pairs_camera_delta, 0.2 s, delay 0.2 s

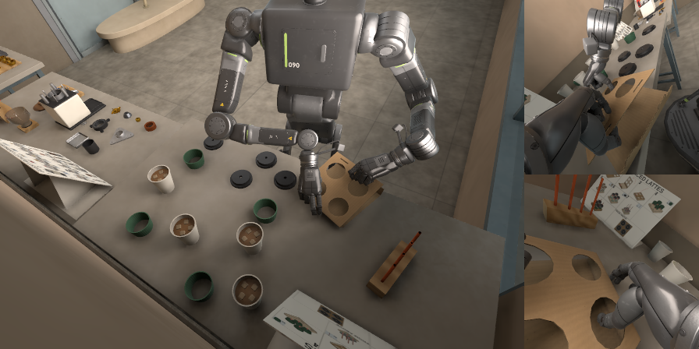R 192 98 961, 21 73 65, -15 68 -72, 69, tips 15 5 124, 24 90 125, 6 89 125, -10 40 66, -22 39 59. L 340 19 957, -16 61 77, 98 0 20, 12, tips 17 -28 107, 18 -66 107, 6 -43 72, -10 -41 64, -21 -39 58. Base. Camera 847, -9 -62 -78

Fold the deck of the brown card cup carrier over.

R: position x=+4 y=+5 z=+6 rotation rx=-1.0 ry=-3.9 rz=-4.1 grip=+1 thumb thumb_x=+1 thumb_y=-1 thumb_z=+0 index index_x=+0 index_y=+0 index_z=+0 middle middle_x=+0 middle_y=+0 middle_z=+0 ring ring_x=+0 ring_y=+0 ring_z=+0 little little_x=+0 little_y=+0 little_z=+0 | L: position x=+0 y=+0 z=+0 rotation rx=+0.0 ry=+0.1 rz=+0.0 grip=+11 thumb thumb_x=-1 thumb_y=+8 thumb_z=-1 index index_x=-1 index_y=-7 index_z=+0 middle middle_x=+0 middle_y=+0 middle_z=+2 ring ring_x=+0 ring_y=+0 ring_z=+2 little little_x=+0 little_y=+0 little_z=+2 | base forward=+0 left=+0 turn_left=+0.0
